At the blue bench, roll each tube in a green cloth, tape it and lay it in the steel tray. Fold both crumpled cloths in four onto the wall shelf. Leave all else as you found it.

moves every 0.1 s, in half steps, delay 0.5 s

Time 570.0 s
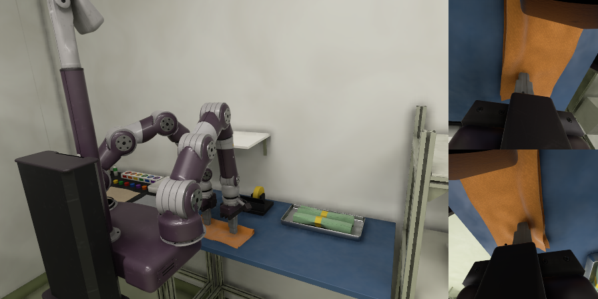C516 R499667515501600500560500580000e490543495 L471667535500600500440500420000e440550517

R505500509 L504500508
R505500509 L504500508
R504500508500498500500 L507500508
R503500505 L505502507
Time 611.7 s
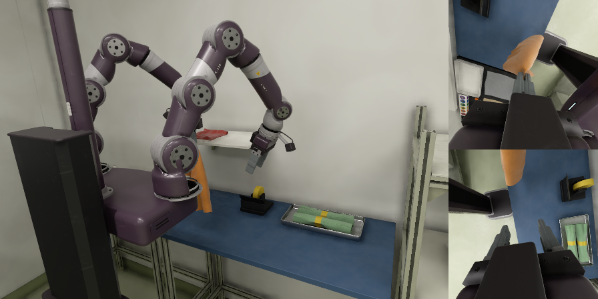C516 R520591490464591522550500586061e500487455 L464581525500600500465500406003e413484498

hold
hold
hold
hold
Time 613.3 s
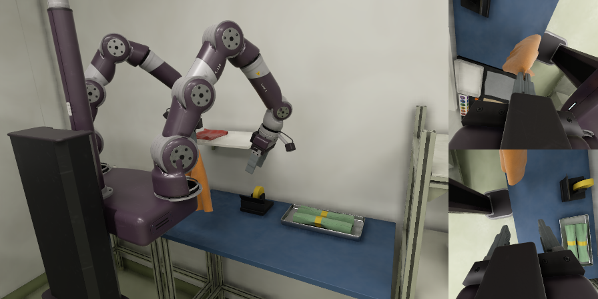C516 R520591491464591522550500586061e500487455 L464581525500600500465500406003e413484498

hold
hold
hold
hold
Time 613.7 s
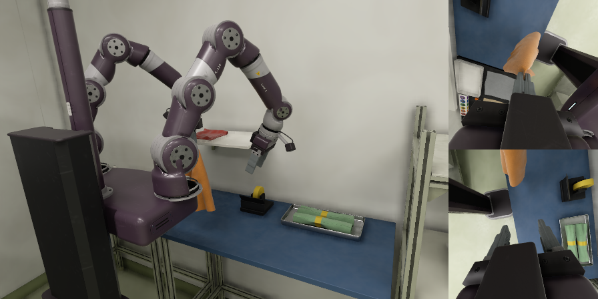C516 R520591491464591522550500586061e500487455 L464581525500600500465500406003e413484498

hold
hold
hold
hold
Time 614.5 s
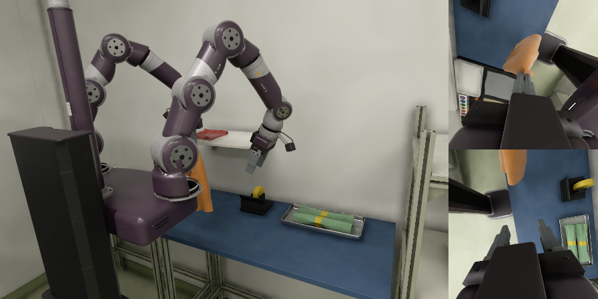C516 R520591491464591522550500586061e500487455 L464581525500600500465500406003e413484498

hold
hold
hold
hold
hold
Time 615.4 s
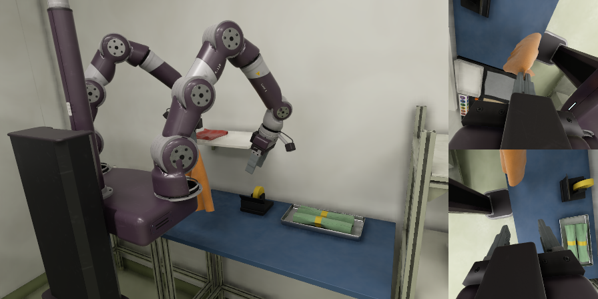C516 R520591491464591522550500586061e500487455 L464581525500600500465500406003e413484498

hold
hold
hold
hold
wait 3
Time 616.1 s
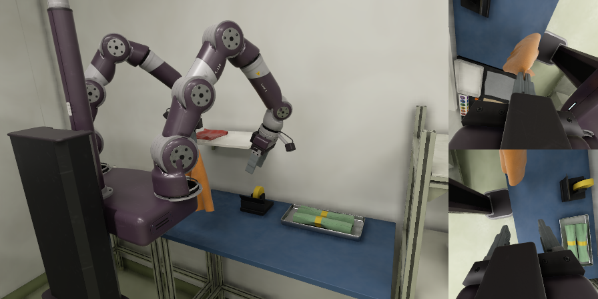C516 R520591491464591522550500586061e500487455 L464581525500600500465500406003e413484498

hold
hold
hold
hold
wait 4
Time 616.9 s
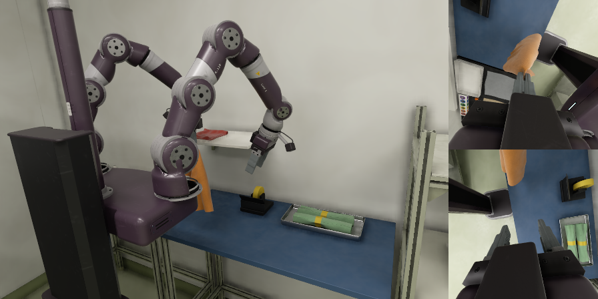C516 R520591491464591522550500586061e500487455 L464581525500600500465500406003e413484498

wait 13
R486498504503504503500 L497498500500496500500
R472500509503508505497 L499498502501492498500
R459500516507512508500 L501498506503486497500
R448500520511514509500 L502498507503482497500
R446502523512514510500 L502498507501482498500
R444502525513514513500 L502498507501482498500
R444502525513516513500 L502500510503482497500
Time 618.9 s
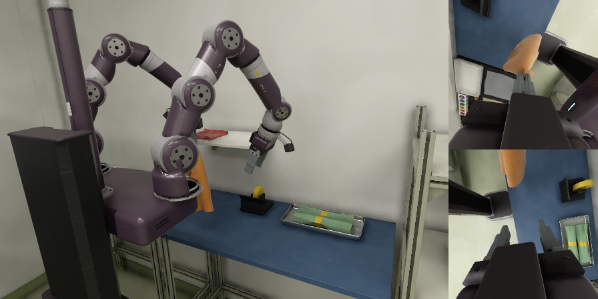C516 R518591491463590523552499585061e500487455 L465581525500600500467500406003e413484498

R444502522514516511497 L502500510503482497500
R444502522512516510500 L502498507503482497500
R444500522511516512497 L502496507503482497500
R444500522513516513500 L502498507503482497500
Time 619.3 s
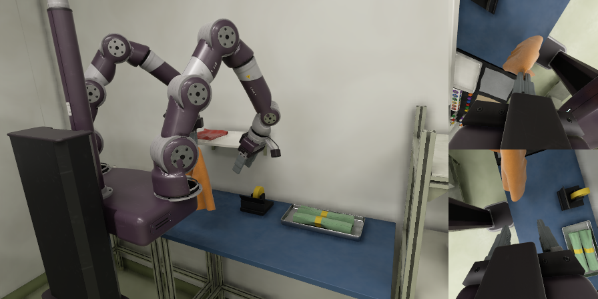C516 R508592496460585533560498580058e497486455 L466581527502600502478502402003e413485499

R447500521514516511500 L504498508503482497500
R447502521512516510500 L504498508503482497500
R447502521511516512500e484512507 L502498507503482497500e500498500
R444500522513516513500e479516506 L501500508501482498500e500496500
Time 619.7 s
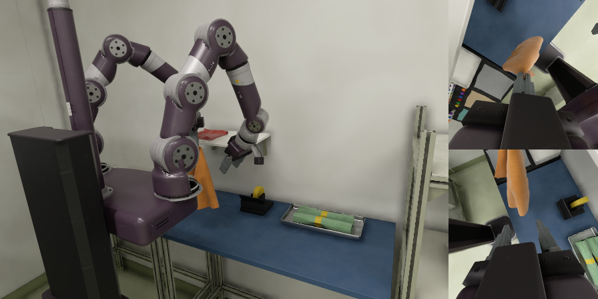C516 R497593501458579545570497572053e495486456 L467581529503600504492504400003e413485499

R446500523514516511497e478518505 L501500508501482498500e503498503
R447500521512516510500e470520502 L502498507504482498500e503498503
R448500520512514510500e464524494 L502498507504482498500e501496498
R457500515511512509500e466522491 L502498504501486498500e502496501
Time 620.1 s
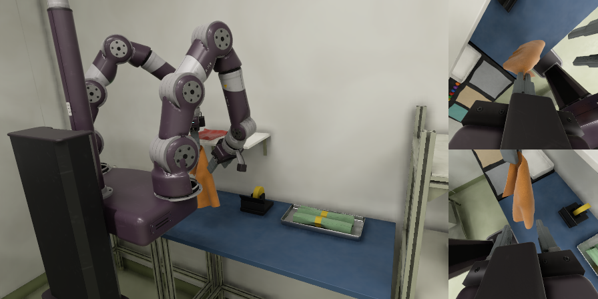C516 R486593506458571556578497562053e493486458 L468581530505600506506506400003e414485499

R470500509508508506500 L500498503501490498500
R483498505505504504500e487508494 L500498503501494498500
hold
hold
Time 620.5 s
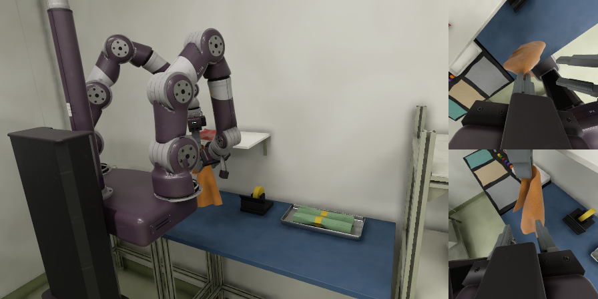C516 R473594511460561568586499551050e485492459 L469581533505600509521507402003e415485500

L498498499
hold
hold
hold
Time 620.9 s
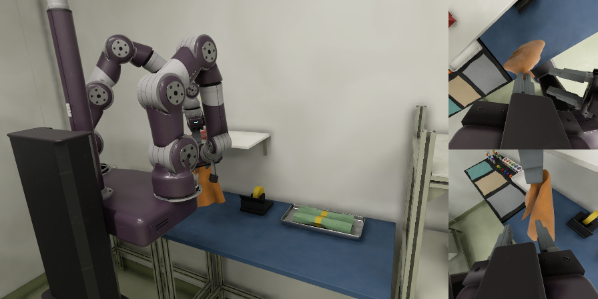C516 R470594513461557572588500548050e482494457 L469581533505599509526508404003e415485500

hold
R498500499
hold
hold
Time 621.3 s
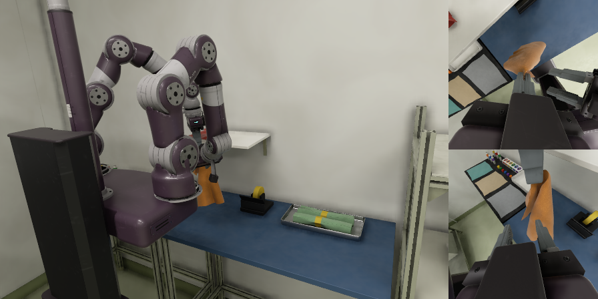C516 R470594513461557572588500548050e482494457 L470581533505599509526508404003e415485500

hold
hold
hold
hold
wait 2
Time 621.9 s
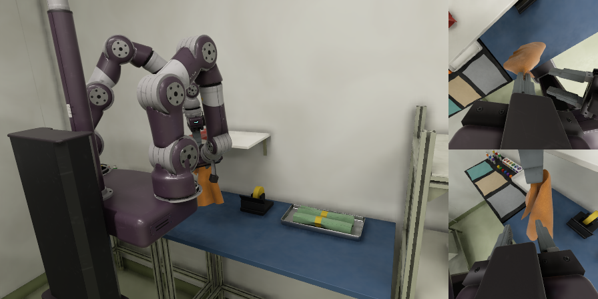C516 R470594513461557572588500548050e482494458 L470581533505599509526508404003e415485500

hold
hold
hold
hold
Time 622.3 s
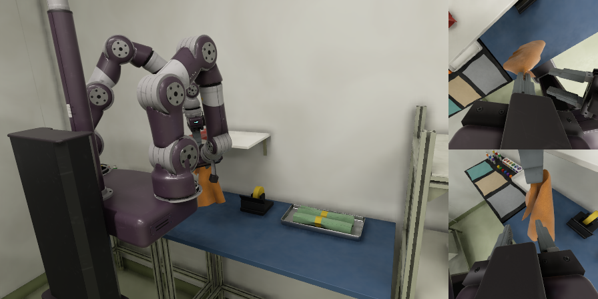C516 R470594513461557572588500548050e482494458 L470581533505599509526508404003e415485500

hold
hold
hold
hold
hold
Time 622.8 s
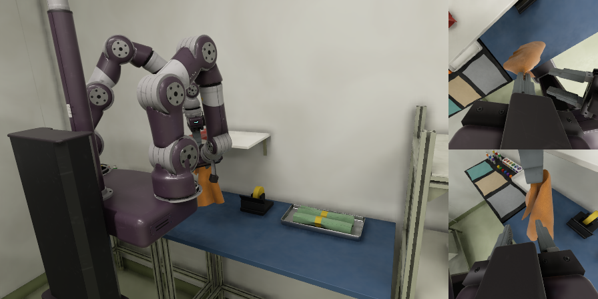C516 R470594513461557572588500548050e482494458 L470581533505599509526508404003e415485500

hold
hold
hold
hold
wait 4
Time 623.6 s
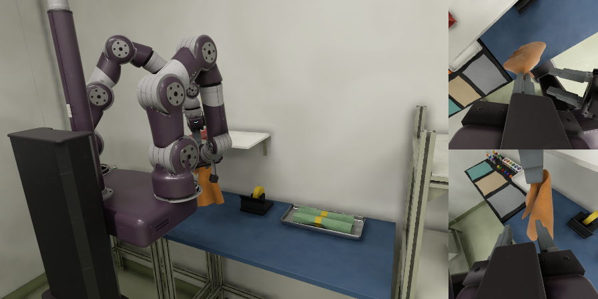C516 R470594513461557572588500548050e482494458 L470581533505599509526508404003e415485500

hold
R495502503500500500496
R492506509500500500489
R490510515
R491514521500500500494e494516513 Le501500498
R488516521e494516513
R488514521e493518515 Le498500499
R488514521e495516516
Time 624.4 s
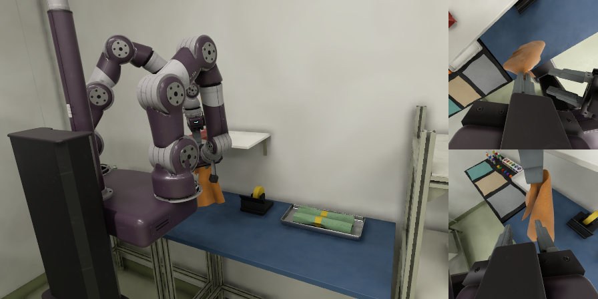C516 R469595513461557572588500548046e482494458 L470581533505599509526508404003e415485500

R490514522e495518516 Le500500500
R489516520
R489514520
R492512517
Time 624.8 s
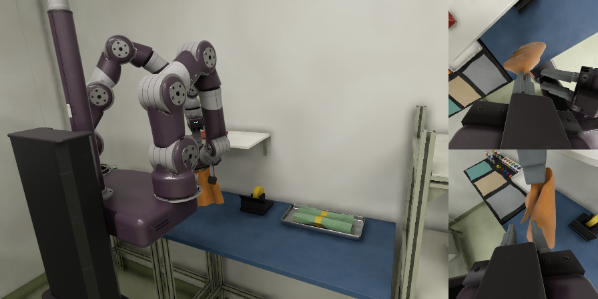C516 R468598517460557572588500548033e481497461 L470581533505599509526508404003e415486500

R493508512
hold
hold
hold
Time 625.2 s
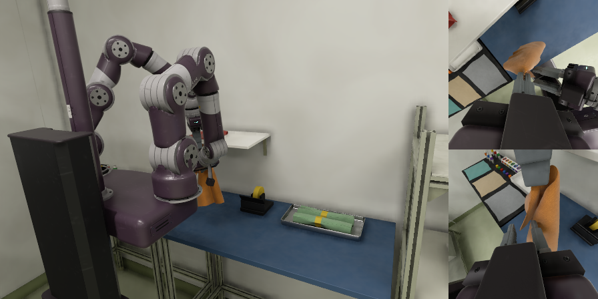C516 R466601522460557572588500548033e480501465 L470581533505599509526508404003e415486500

hold
hold
hold
hold
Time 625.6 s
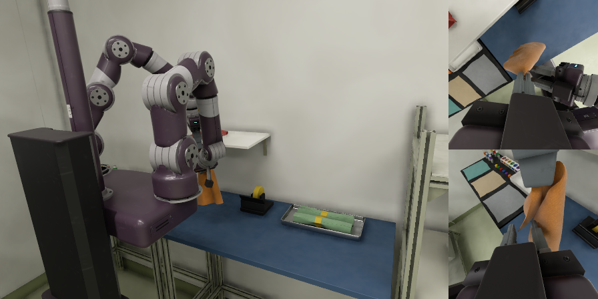C516 R464604525460558572588500548033e480503468 L470581534505599509526508404003e415486500

hold
hold
hold
R498500499500500500466
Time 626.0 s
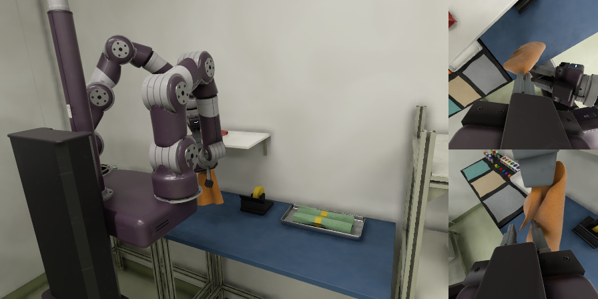C516 R464604525461557572588500548033e480503468 L470581533505599509526508404003e415486500

hold
hold
hold
hold
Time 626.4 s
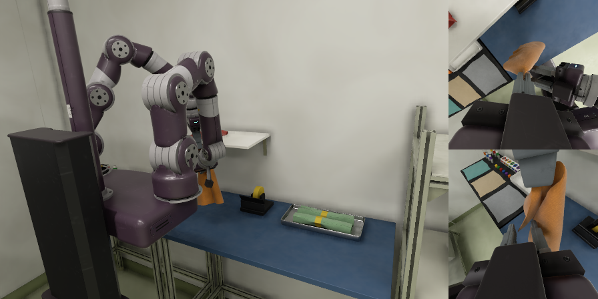C516 R464604525461557572588500548033e480503468 L470581533505599509526508404003e415486500

hold
hold
hold
hold
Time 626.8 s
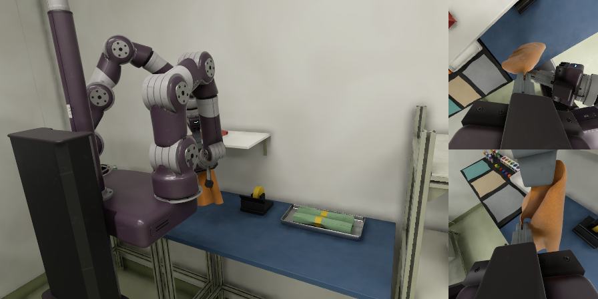C516 R464604525460557572588500548002e480504468 L470581533505599509526508404003e415486500

hold
hold
hold
hold
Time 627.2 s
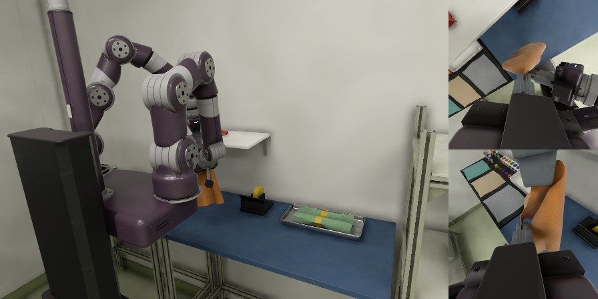C516 R464604525460557572588500548002e480503468 L470581533505599509526508404003e415486500

hold
hold
hold
hold
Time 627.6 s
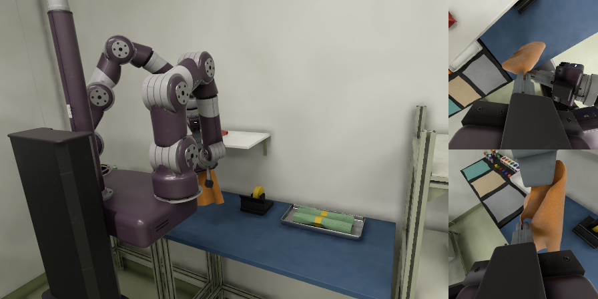C516 R464604525460557572588500548002e480503468 L470581533505599509526508404003e415486500

hold
hold
hold
hold
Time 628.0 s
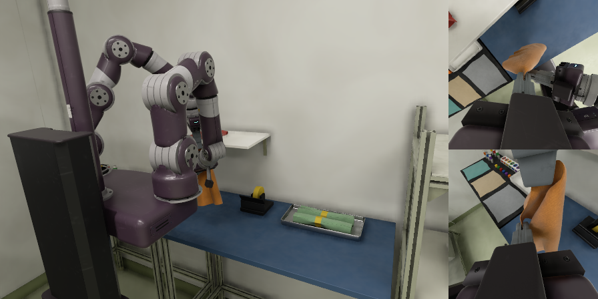C516 R464604525460557572588500548002e480503468 L470581533505599509526508404003e415486500

hold
hold
hold
R509494495498498499500
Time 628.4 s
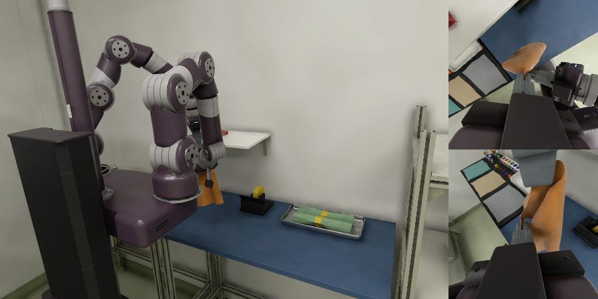C516 R464604525460557572588500548002e480503468 L470581533505599509526508404003e415486500

R523488488495496496500
R538482482491494492500
R545478480488492493500
R545476480488490493500
R542476480486490492500
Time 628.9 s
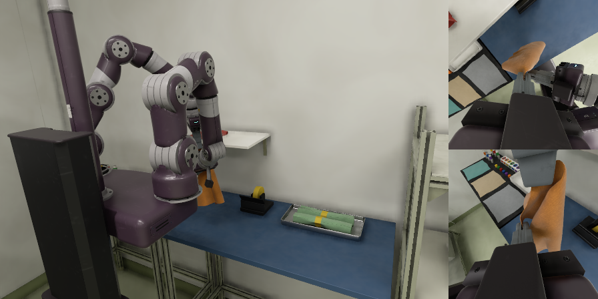C516 R464604525460557572588500548002e480503468 L470581533505599509526508404003e415486500

R538476482486490492500
R534476484486490492500 L497498497500500500505
R530478485488488490500
R524478486487488487500 L497498497500500500515
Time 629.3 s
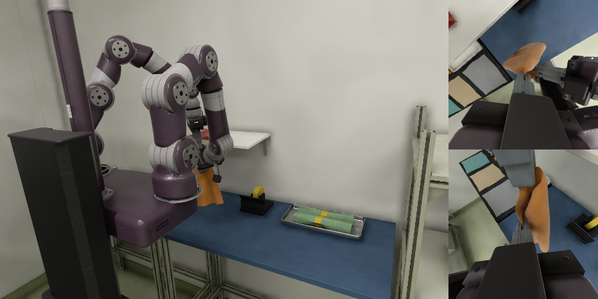C516 R472601522460563567585500552002e483499464 L470581533505599509526508404003e415486500

R520476488484486485500 L496494499
R519476489482484481500 L494492501500500500516
R516476490484484479500 L492490504
R513476490485484477500 L489490504500500500509
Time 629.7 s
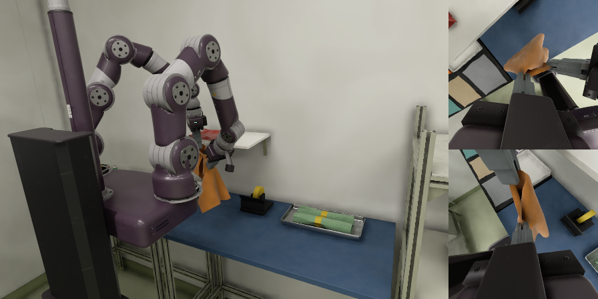C516 R481596518459571557581500558002e485493460 L470581533505599509526508404006e415486500

R510476490485486477500 L486494504501506498500
R509476492485488477500 L482498506503512497500
R508478493484490475500 L472500513503518493500
R508478493486492473500 L458504523503524493500
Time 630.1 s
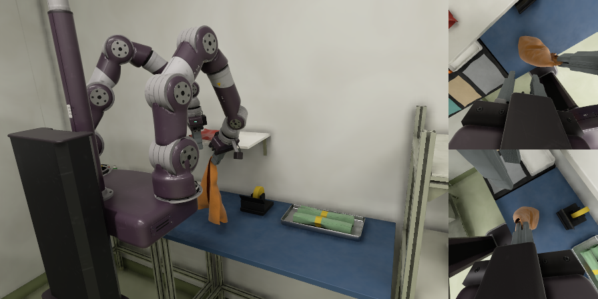C516 R486591516462581545575498566002e483488458 L469580533505599509526508404037e415485500

R507476495486492473500 L448508530505526491500
R507476495486492473500 L444512532505526491503
R507478495486494473500 L444516532505526491500
R507480495487494474500 L447518527503526493500
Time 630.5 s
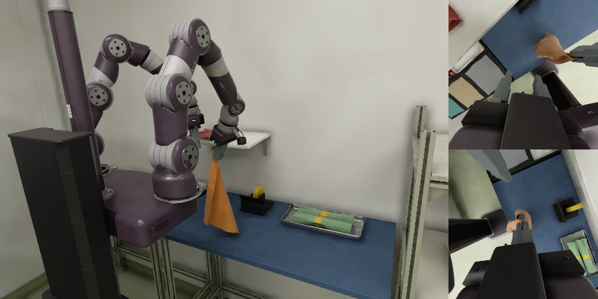C516 R490586514474592531566494575002e477483455 L466579535507599510520508402046e411484500

R507484495487492474500 L458518520503526493500
R505490494487492474500 L473518511505524491500
R505494494488496480500 L487520503500518487500
R505496497491500485500 L499522494494510482500
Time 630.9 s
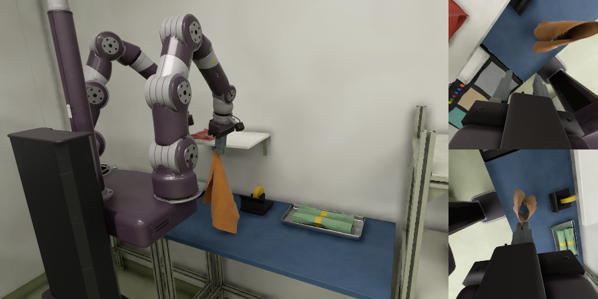C516 R492581513489597521561490579002e473481453 L457581541515598510504510401049e405482500

R503496497494500488500 L503526493492506478500
R501498498494500488500 L505530491490506477500
R500498497494500488500 L502532488490506477500
R500498497496502489500 L503536487492504475500
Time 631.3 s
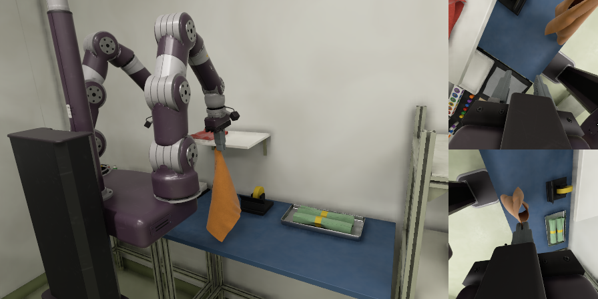C516 R493578513507599511554486583002e470481453 L448585546524597509486512402049e401482503

R501496496496502489500 L503538487492504475500
R503496497494500488500 L504542485490504477500
R501498498494500488500 L507546485490504477500
R501498498493500489500 L509550482492504475500
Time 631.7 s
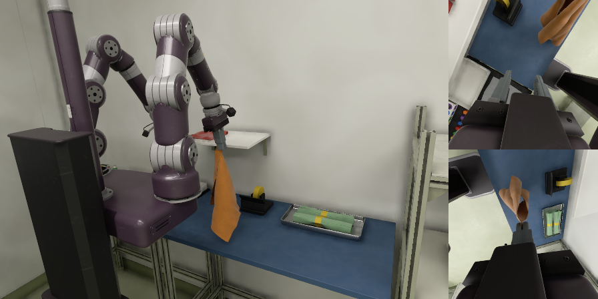C516 R494578512519598506552485584002e469481454 L449592544540592500481508402049e401485510

R500496497493500489500 L509552479492506475500
R500496497496502489500 L510554478492506475500
R500498497496502489500 L513556474490504477500
R498498499496500489500e497500507 L514556473490504477500e505582529
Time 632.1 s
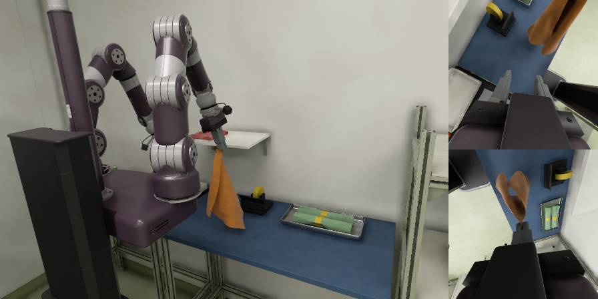C516 R495577512526597502552484584002e468481455 L449600542553584493479505402049e402491516

R498498499496500489500e498498506 L513548474492504481500e497578507
R498498496496500492500e498498506 L509534479496504486500e495558496
Re498498506 L506518487498502493500e498532496
hold
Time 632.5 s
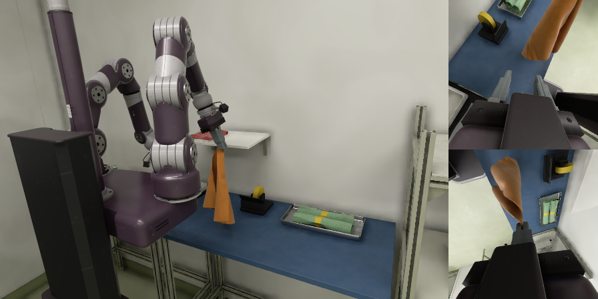C516 R495577512534594498551483584002e467482458 L452612538567573485476502403049e403503527

hold
R501498498
hold
hold
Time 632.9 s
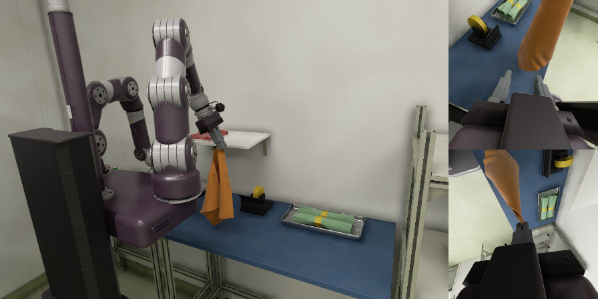C516 R495577513540591495550482585002e466482460 L454622534575562480474500404049e404519531

hold
R501498496 L503498497
hold
hold
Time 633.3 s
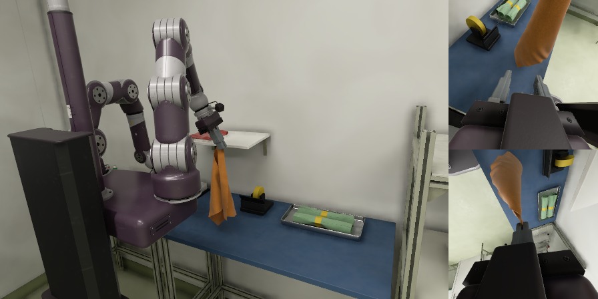C516 R495577513541591495550483585002e466482460 L455623533576562479474500404049e404520531

hold
hold
hold
hold
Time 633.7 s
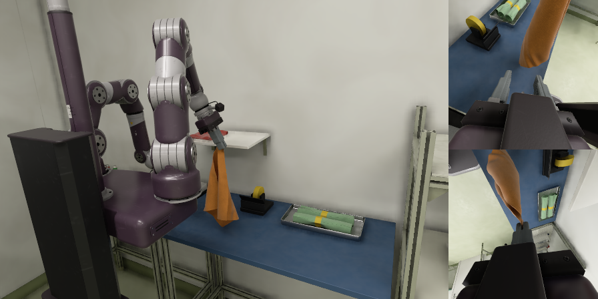C516 R495577512541591495550483585002e466482460 L455623533576562479474500404049e404520530

hold
hold
hold
hold
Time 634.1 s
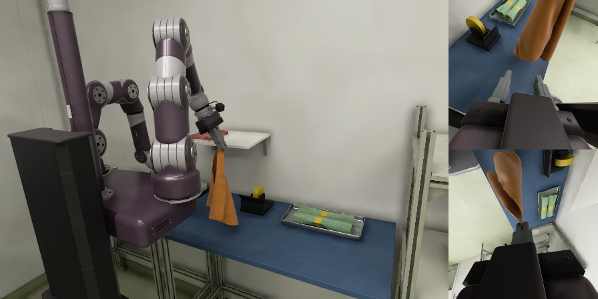C516 R495577512541591495550483585002e466482460 L455623533576562479474500404049e404520531

hold
hold
hold
hold
